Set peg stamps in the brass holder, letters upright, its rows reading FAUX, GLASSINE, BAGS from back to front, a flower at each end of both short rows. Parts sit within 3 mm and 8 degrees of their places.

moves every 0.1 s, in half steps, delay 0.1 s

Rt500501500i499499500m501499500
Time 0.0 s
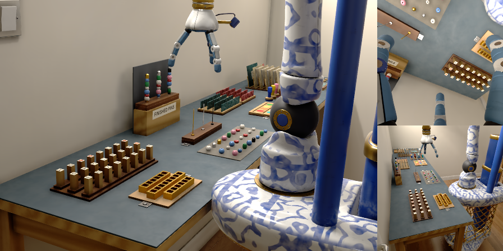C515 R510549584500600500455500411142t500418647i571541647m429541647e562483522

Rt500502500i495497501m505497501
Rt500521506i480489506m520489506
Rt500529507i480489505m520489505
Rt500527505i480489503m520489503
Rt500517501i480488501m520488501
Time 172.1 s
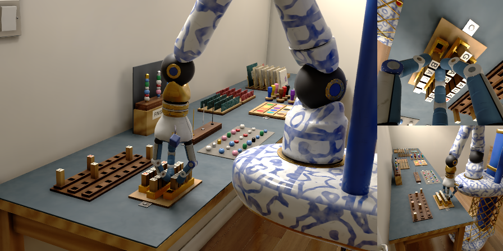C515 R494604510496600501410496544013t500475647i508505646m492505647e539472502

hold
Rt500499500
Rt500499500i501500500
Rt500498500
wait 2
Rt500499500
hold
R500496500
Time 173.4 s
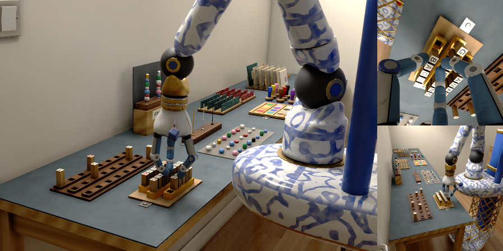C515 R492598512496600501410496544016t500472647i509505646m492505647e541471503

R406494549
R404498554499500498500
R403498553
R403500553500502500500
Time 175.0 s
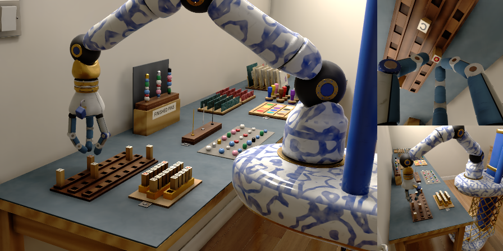C515 R439599540500600500410500544016t500472647i509505646m492505647e506499514

R495522503
R495524503
R498516501
R500510500
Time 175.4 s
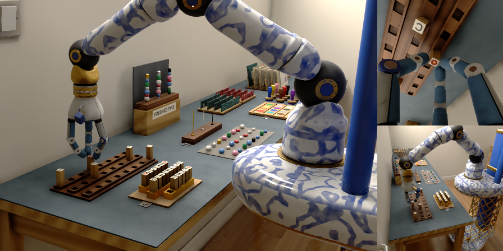C515 R438603541500600500410500545016t500472647i509505646m492505647e504502515

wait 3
Rt500501500i498499499m502499499
hold
Rt500501500i498499499
Rt500501500i498499499m502499499
Rt500501500
Rt500502500m502499499
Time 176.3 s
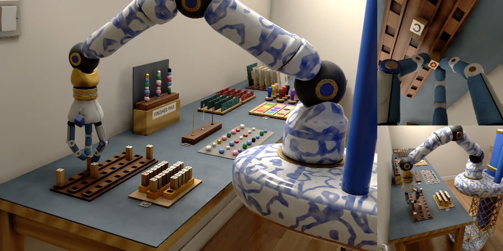C515 R438604541500600500410500544012t500473647i507504646m493504646e504502515

Rm502499499
Rt500502500
Rt500502500
Rt500502500
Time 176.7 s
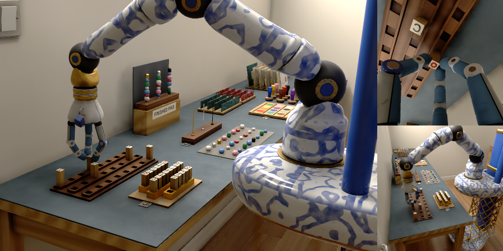C515 R438604541500600500410500544011t500475647i507504646m493504646e504502515

Rt500503499
hold
R500496500t500503499i498499499m502499499
R500478500
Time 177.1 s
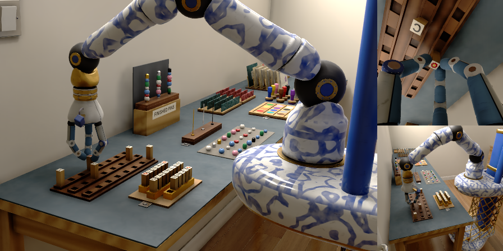C515 R438604541500600500410500544010t500476647i507504646m493504646e504502515

R504454498
R512430492t500503499e527462487
R525420483e539450479
R551442463500500500500
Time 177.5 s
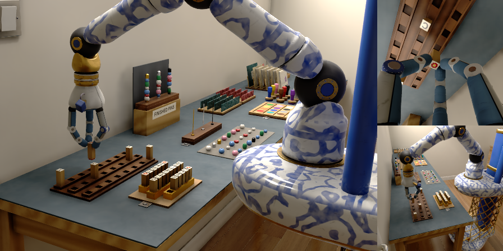C515 R441590539500600500410500544010t500477647i507504646m493504646e510494512

R574476447500500500500
R586492439
R588498439
R588500439
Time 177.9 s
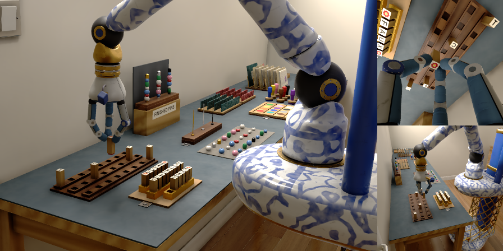C515 R459587526499600500410499544010t500477647i507504646m494504646e525480506

R586500439500500500500
R587500437
R588500439
R588500439
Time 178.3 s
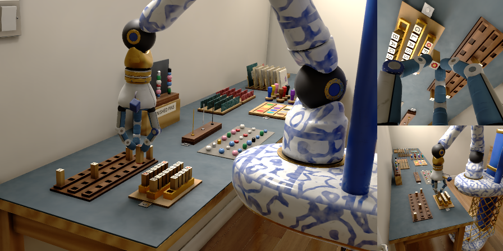C515 R478587512498600500410498544010t500477647i507504646m493504646e540471503

R582506444
R560530468
R535552494
R514550506
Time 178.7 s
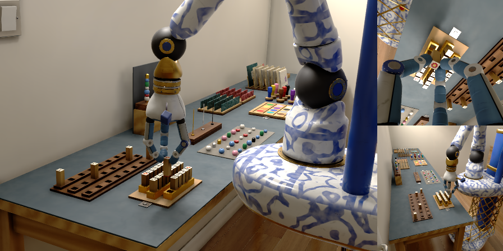C515 R491594505498600500410498544010t500477647i507504646m494504646e545469502

R503536510
R499518507
hold
hold
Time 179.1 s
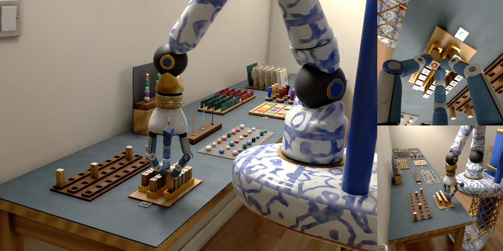C515 R491599506499600500410499544010t500477647i507504646m494504646e541471501

hold
R500500500
R501502502503498501500
R503506501
R503508501501498502500
R501506502
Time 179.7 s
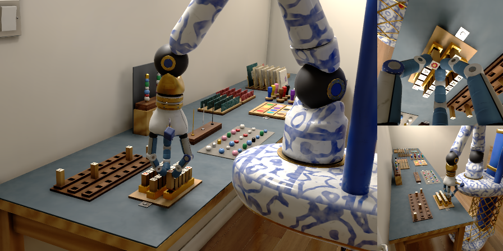C515 R492599506498600501410498543010t500477647i507504646m494504646e541471501

R500504500
hold
R500504500
R500506500
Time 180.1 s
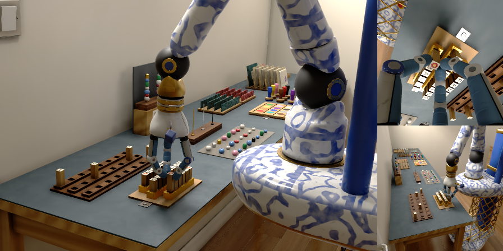C515 R492600506498600501410497543010t500477647i507504646m494504646e540472501

R500510500
R500510500501500502500
R500510500502500504500
R502512499
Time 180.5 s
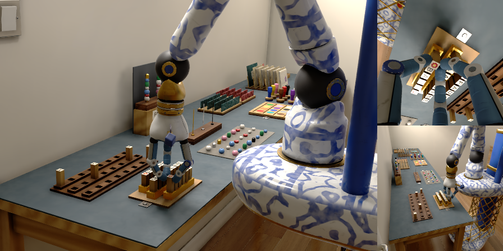C515 R492603506497600502410496543010t500477647i507504646m494504646e539472500

R502510499501500502500
hold
hold
hold
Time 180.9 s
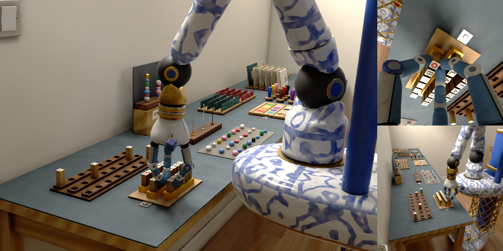C515 R492604506496600502410495543010t500477647i507504646m494504646e538473500

Rt500499500i501501501m498501501
hold
Rt500499500
Rt500499500
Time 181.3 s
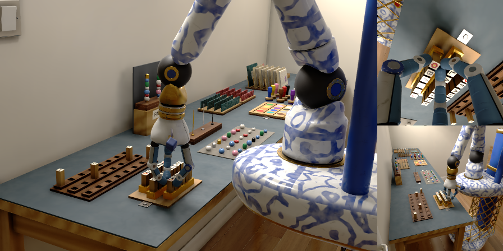C515 R492604506496600502410495543013t500475647i508505646m492505647e538473500

hold
Rt500499500
Rt500499500
Rt500498500
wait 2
Rt500499500
Rt500499500
R501496502
R501482502
R500470500
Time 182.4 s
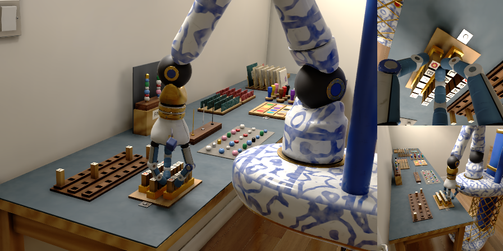C515 R492603507496600502410495543015t500472647i508505646m492505647e540472500

R500466500
R500470500
R500484500
R500494500
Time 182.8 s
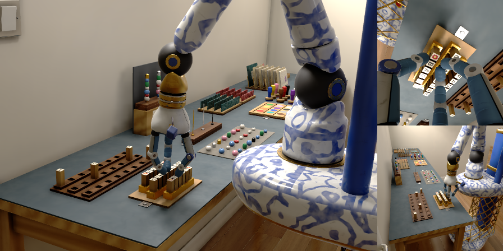C515 R492597506495600502410495543015t500472647i508505646m492505647e544470501

hold
hold
R500474500499500498500t500507500i510506500m490506500
R498446501498502496500t500501500i515508500m485508500
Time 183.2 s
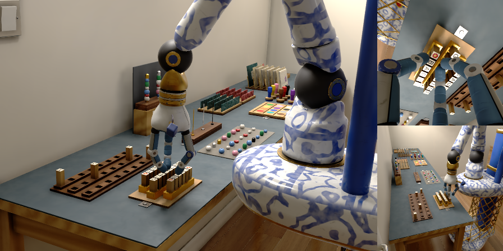C515 R492596506496600502410495543016t500472647i508505646m491505647e546469502

R500422500498502496500t500494500i518510500m482510500
R500414500499502494500t500486500i518510500m482510500
R496428502499502494500t500484500i517510500m483510500
R494452501499502494500t500483500i517510500m483510500
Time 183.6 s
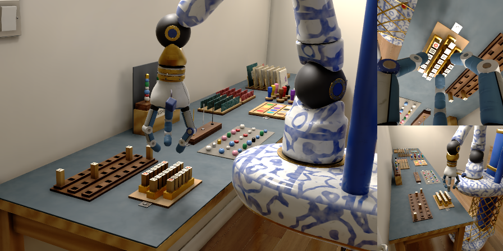C515 R492579507499600501410499544051t500465647i529517646m471516647e556465507

R496476500t500485500i514508500m486508500
hold
hold
hold
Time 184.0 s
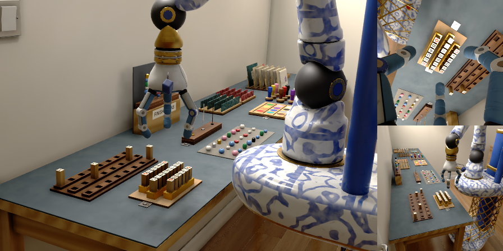C515 R491575507501600501411501545086t500448647i544525647m456525647e557465507

hold
hold
hold
hold
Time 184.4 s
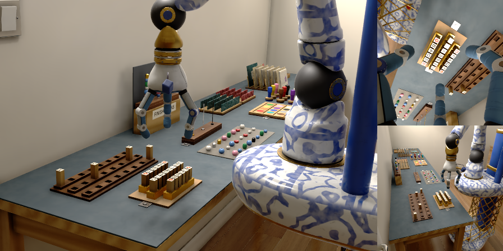C515 R491575507501600501411501545088t500448647i545526646m455526647e557465507

hold
hold
hold
hold
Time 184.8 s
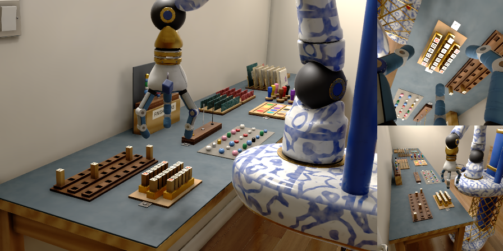C515 R491575507501600501411501545088t500448647i545526646m455526647e557465507

done
